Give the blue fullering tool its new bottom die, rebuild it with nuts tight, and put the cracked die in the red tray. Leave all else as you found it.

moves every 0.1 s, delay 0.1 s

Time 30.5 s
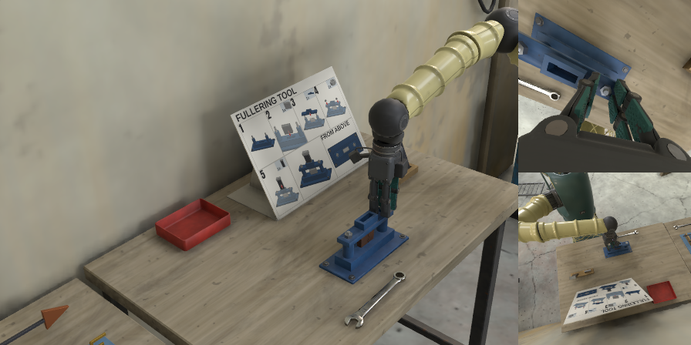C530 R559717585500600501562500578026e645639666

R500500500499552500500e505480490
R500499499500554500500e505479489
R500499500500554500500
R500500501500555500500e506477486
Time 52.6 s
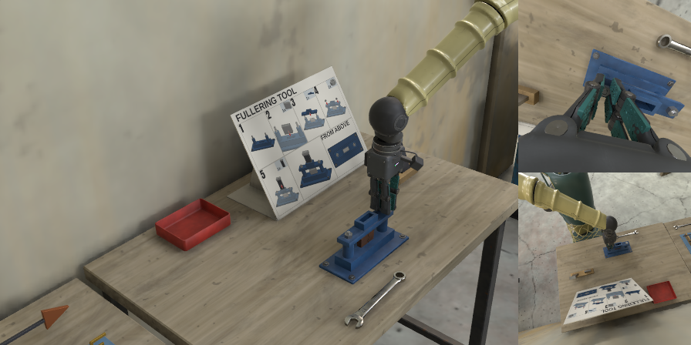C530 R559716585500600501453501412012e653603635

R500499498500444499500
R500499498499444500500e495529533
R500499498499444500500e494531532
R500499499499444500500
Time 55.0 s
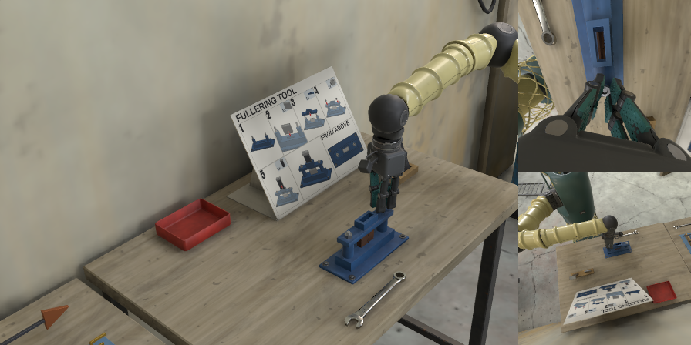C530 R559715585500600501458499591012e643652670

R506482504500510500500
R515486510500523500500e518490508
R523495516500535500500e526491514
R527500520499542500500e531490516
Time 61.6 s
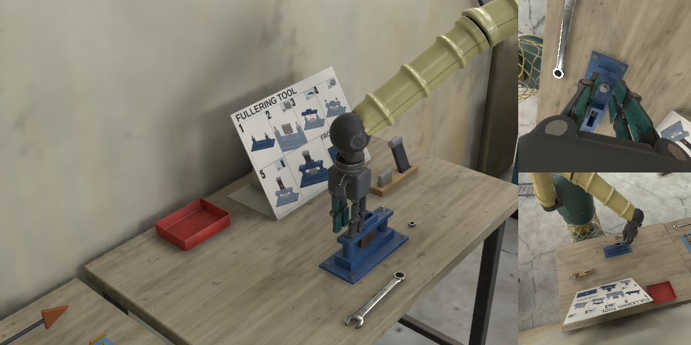C530 R535714560500600500425500566027e636597587

R500511500e496503499
R500505500500500500480e499502500
hold
hold
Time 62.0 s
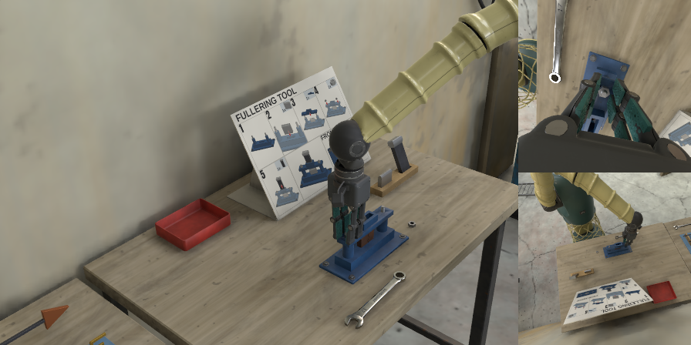C530 R535717560500600500426500567015e635598586

hold
hold
hold
R500500498500476500500
R500500498500453500500e494510537
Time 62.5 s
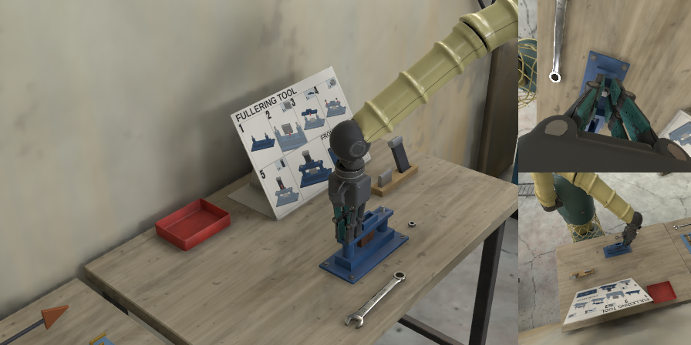C530 R536718560500600501423500564012e635598588

R499499498499445500500
R499499498499444500500e492518546
R499499498499444499500
R499499498499444499500e491523542
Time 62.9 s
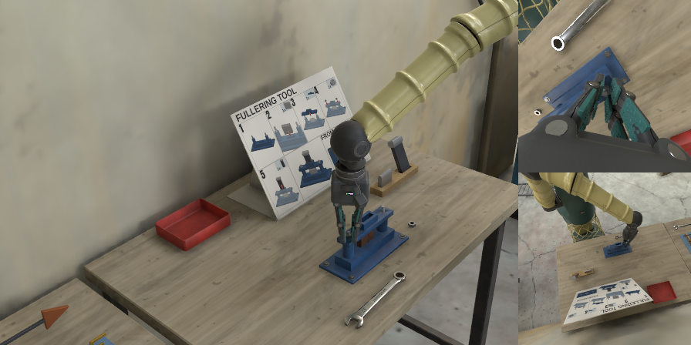C530 R536718560500600502401500488012e632605606

R499499498499443499500
R499499498498443500500e492525537
R499499498498444500500e492526535
R499499498499443500500e491527532
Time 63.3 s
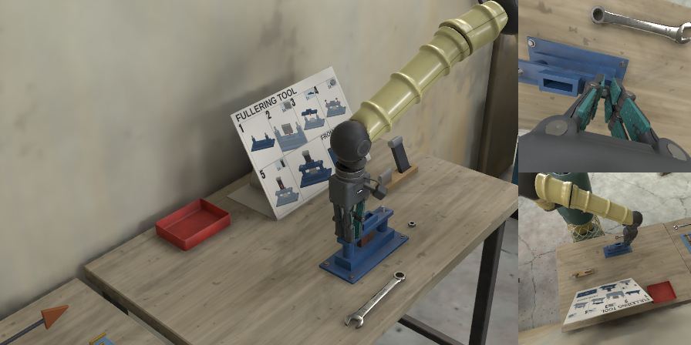C530 R536718560500600501434501425012e630612617

R499499498499443500500
R499499498499444499500e492527526
R499499498499444499500
R499499498499443500500e492527522
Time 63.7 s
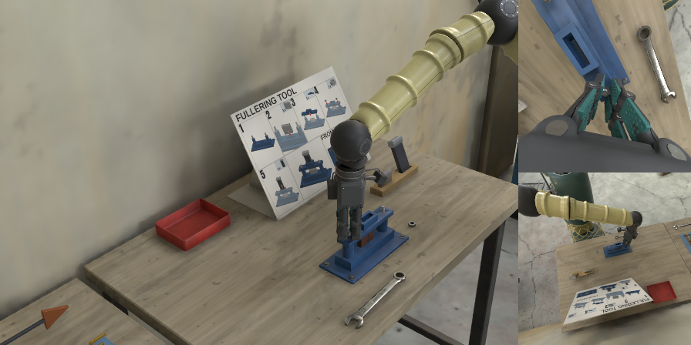C530 R536718560500600501521501402012e626625631

R499499497499444500500e493527521
R499499498499444500500
R499499498499443500500e494525516
R499499498499444500500e493526515
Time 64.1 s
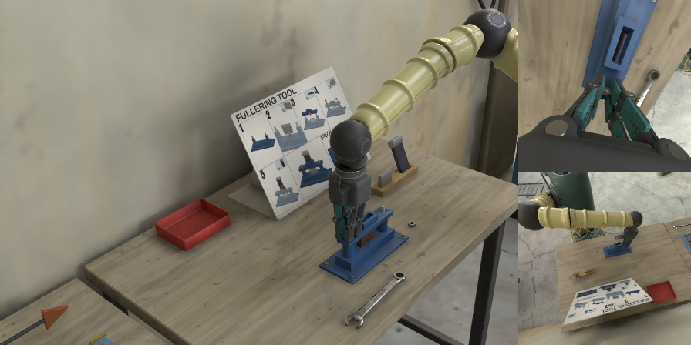C530 R536718560500600501587500450012e623635639

R499499498499445500500e494524513
R499498498499446500500e494522511
R499498498499446500500
R499498498499446500500e494521508
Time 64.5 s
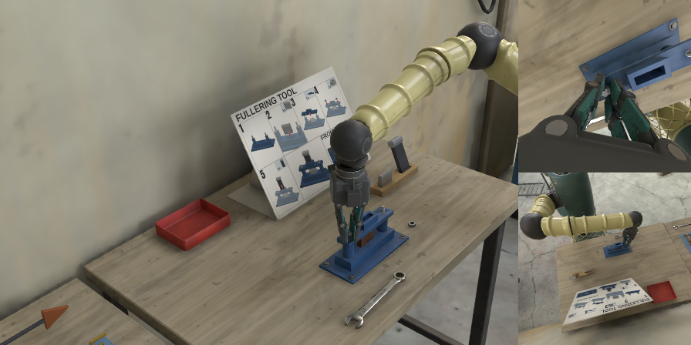C530 R536718560500600501598500519012e621642642

R499498498500446500500
R499498498499447500500e495520507
R499498498499462500500
R499498498499483500500
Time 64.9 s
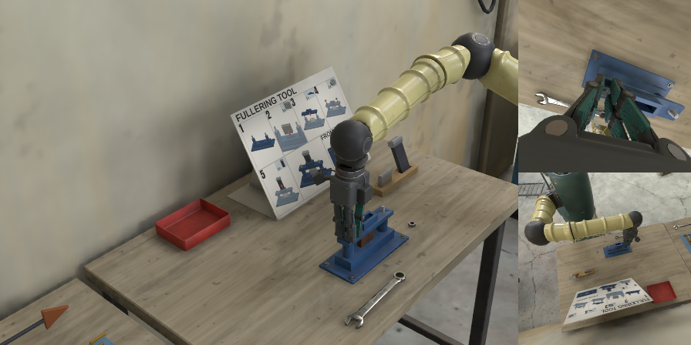C530 R536718561500600501550499587012e619651646

hold
hold
R500499498499500500514
R500499499499503500500
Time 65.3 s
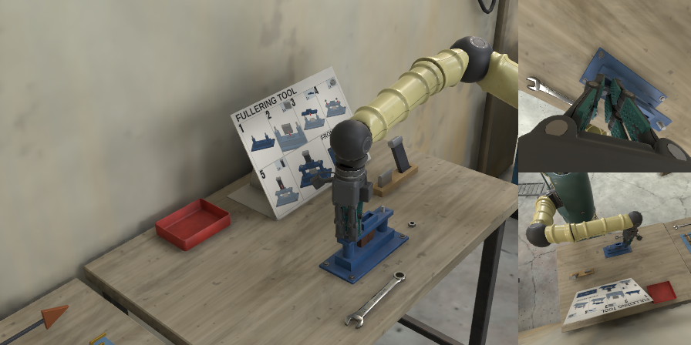C530 R536718560500600501543499590013e619651646

R500499500500521500500e502495500
R500499501500541500500
R501499500500550500500e505484495
R500499499500552501500
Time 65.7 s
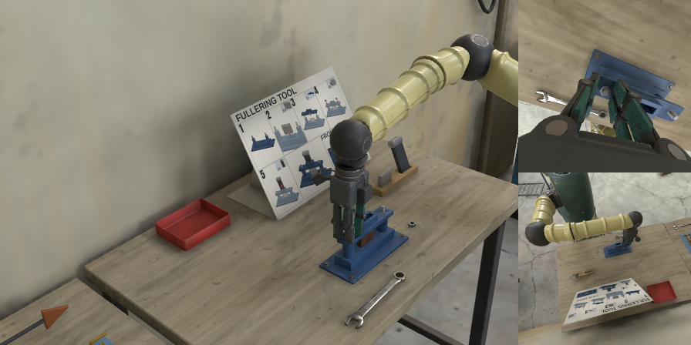C530 R536717560500600500568500573026e620649645

R500500500500553500500e505482493
R500499500500554500500e505481492
R500500500500554500500e505481491
R500500499500554500500
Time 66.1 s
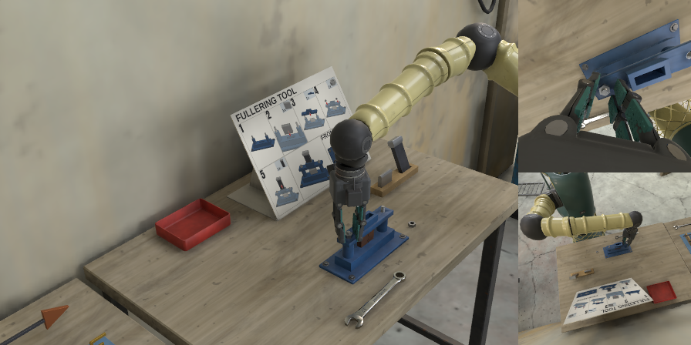C530 R536717560500600500600500492026e622639641

R500499500500555500500e506478488
R500499500500555500500
R500500500500555500500e507478486
R500499499500555500500
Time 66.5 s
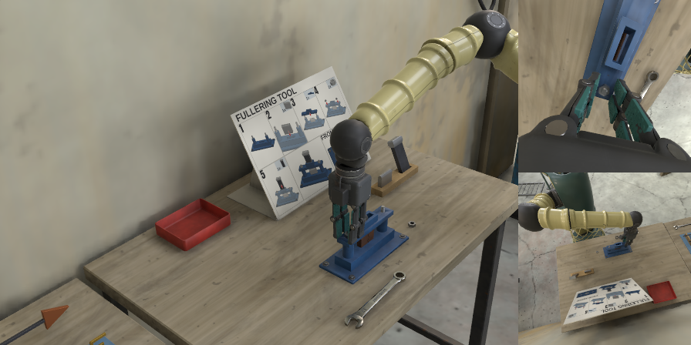C530 R536717560500600500570500429026e624631636

R500499500500554500500e507477482
R501499500500554500500e507477481
R501500500500554500500e507477479
R500500500500554500500
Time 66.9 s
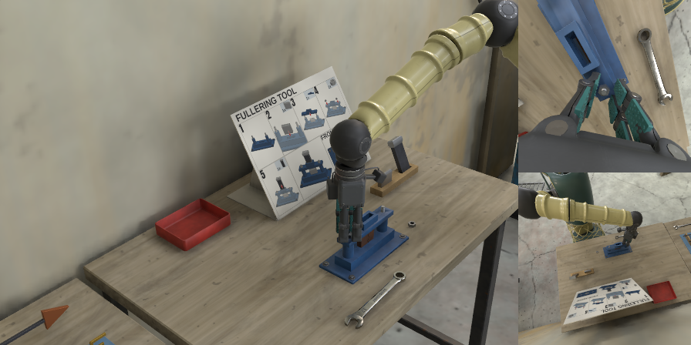C530 R536717560500600500485500401026e628619626

R500500500500554500500e508477473
R500499500500555500500e508478472
R500499500500555500500e508478470
R500499500501554501500
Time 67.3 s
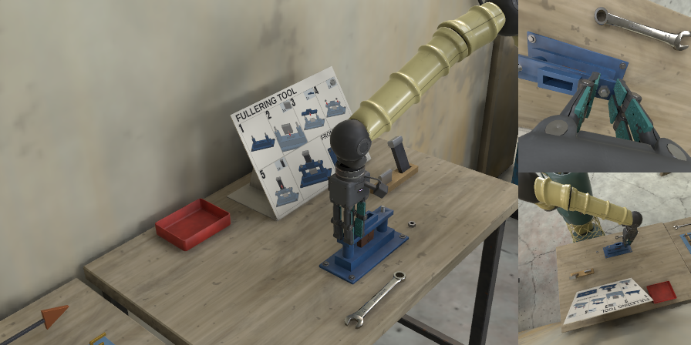C530 R536717560500600500417500444026e631609613

R500500500501554500500e508480465
R500500500500555500500
R500500500500554500500e507484463
R500499499500554501500
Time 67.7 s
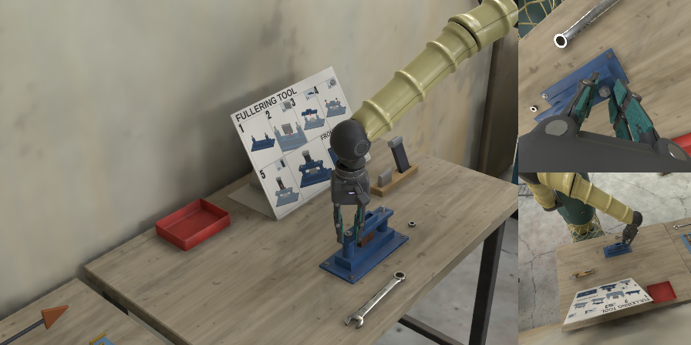C530 R536717560500600500402500522026e634601597

R500499499500555501500e507487458
R500500500500551500480
R500500501500517500500
R500500500500475500500e497504521
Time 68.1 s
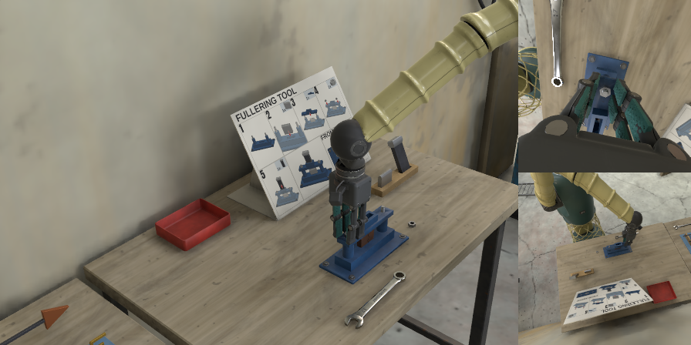C530 R536717560500600500442500581023e636597583

R501500500500451500500
R501500500500445500500e493514544
R501500499500444500500
R501499499500444499500e492519543
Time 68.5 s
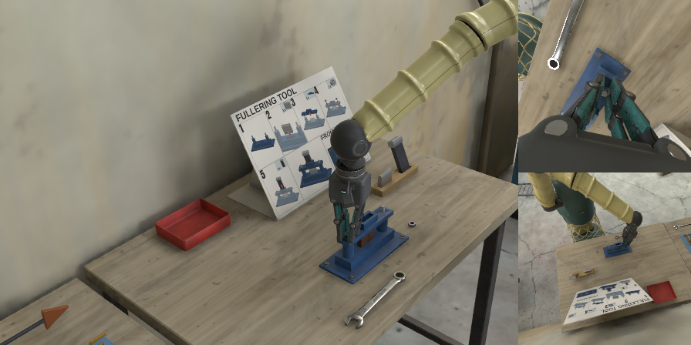C530 R536717560500600501403499526012e634601600

R501499499500444499500
R500499499499445499500e491523540
R500499499499445499500
R500499499499445499500e491525535
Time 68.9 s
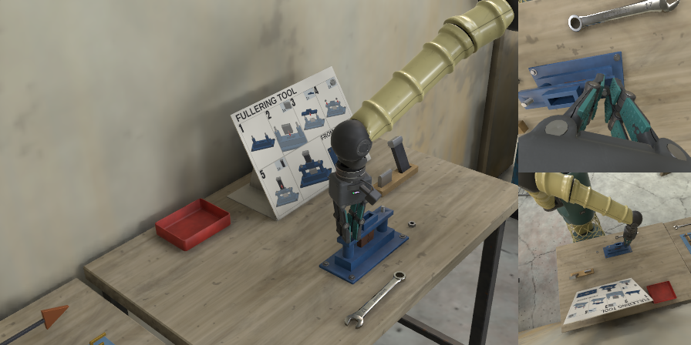C530 R536717560500600501415500447012e630610615

R501499499499445499500
R501499499499445499500e492527530
R501499499499445500500
R500499499499445500500e492527525
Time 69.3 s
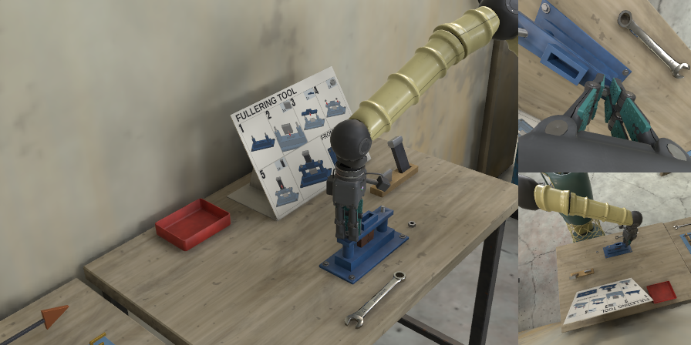C530 R536717560500600501482501402012e627620628

R500499499500446499500e491527523
R500499499500445499500
R500499499499445500500e493525518
R500499499499446500500e494526518
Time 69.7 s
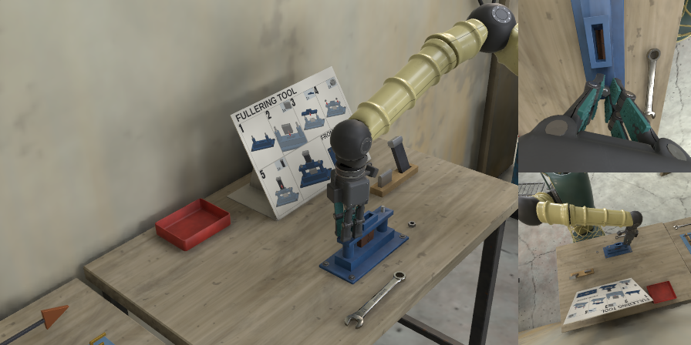C530 R536717560500600501551501414012e625628634

R500499499499446500500
R500499499500445500500e494523513
R500499499500445500500
R500499499500446499500e494522511
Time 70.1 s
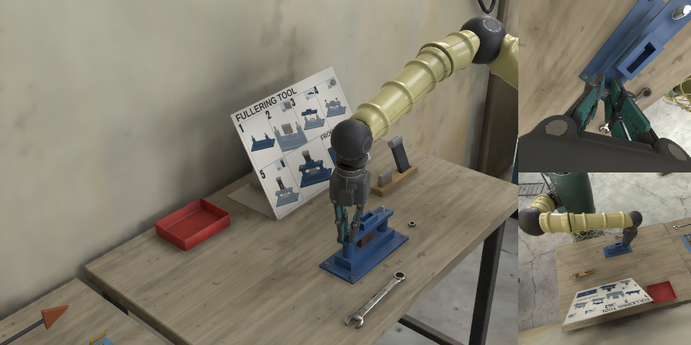C530 R536717561500600501599501488012e622640642

R500499499500446499500
R500499499500447500500e495521509
R500499499500448500500
R500499499499449499500e496519507
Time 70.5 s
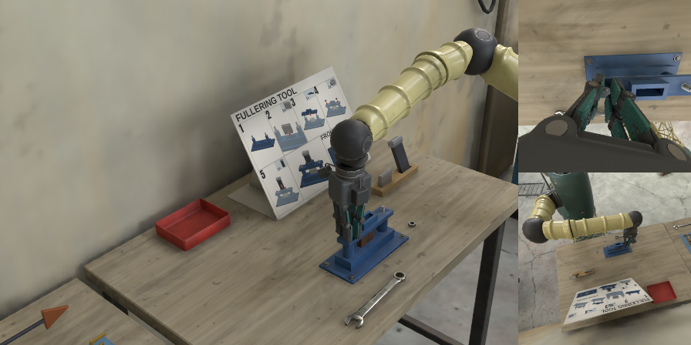C530 R536717561500600501577500563012e620649645

R500499499499462500500
R500499499500482500500
hold
hold
